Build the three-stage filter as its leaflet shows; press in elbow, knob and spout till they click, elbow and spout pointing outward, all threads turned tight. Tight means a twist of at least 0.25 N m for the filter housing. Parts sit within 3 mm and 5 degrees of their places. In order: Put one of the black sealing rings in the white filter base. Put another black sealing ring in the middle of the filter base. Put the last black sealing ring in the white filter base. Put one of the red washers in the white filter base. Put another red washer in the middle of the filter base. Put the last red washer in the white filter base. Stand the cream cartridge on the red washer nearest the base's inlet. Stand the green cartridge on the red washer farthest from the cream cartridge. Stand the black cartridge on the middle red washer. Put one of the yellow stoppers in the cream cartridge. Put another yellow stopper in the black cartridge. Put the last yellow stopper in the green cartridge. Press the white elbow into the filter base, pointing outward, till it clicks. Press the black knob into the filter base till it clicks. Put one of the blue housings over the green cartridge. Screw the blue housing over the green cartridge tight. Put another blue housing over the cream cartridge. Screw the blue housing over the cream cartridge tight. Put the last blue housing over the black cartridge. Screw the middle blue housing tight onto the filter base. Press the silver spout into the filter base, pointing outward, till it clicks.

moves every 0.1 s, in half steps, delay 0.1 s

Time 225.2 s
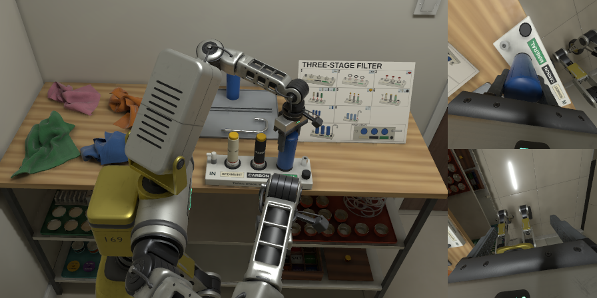C544 R534707380500600500497500400110e510665313 L560738503500600500412500452055e498675537

L502500496500616497500
L499500496500616497500
L499500496500616497500
L499500496502616499500e501512504
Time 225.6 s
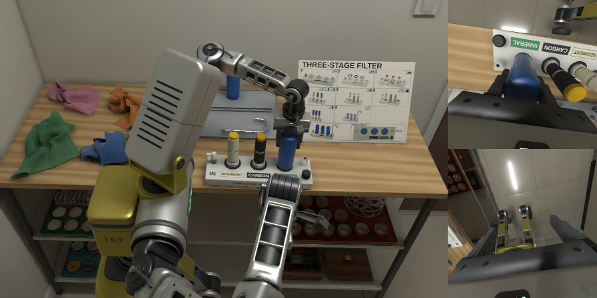C544 R534707380500600500497500400110e510665313 L561738503500600500406500535055e498677538

L499500496502616499500
L499500496502614499500
L498500497502614499500
L498500497500616500500e499512506
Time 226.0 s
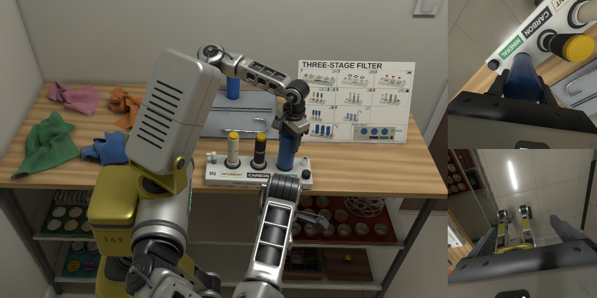C544 R534707380500600500497500400110e510665313 L561738503500600500464500593055e498678539

L498500497500612500500
L498500497500576500500
L498498497500532500500
hold
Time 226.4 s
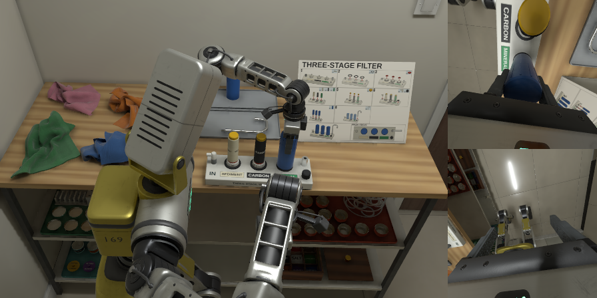C544 R534707380500600500497500400110e510665313 L561738503500600500519500598055e498680539

hold
L496498498500500500511
hold
L499498498
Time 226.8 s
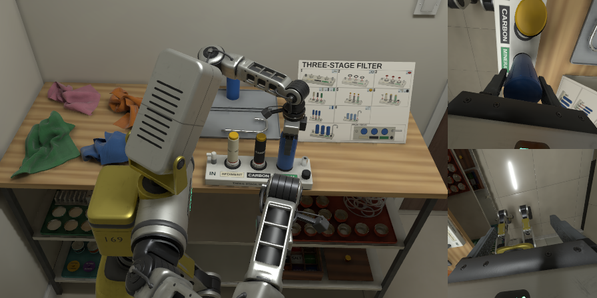C544 R533707380500600500497500400110e510665313 L560738503500600500520500598066e498680539

hold
L500502500500498500500
L500500500500480500500
L500500500500458500500
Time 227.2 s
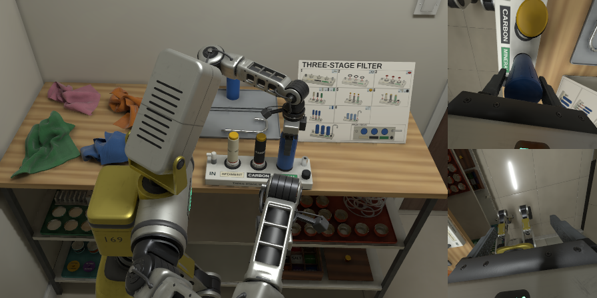C544 R533707380500600500497500400110e510665313 L560738503500600500514500599066e498680539

L500500500500428500500
L500500500500404500500e499496498
L500500500499392498500
L500500500499388498500
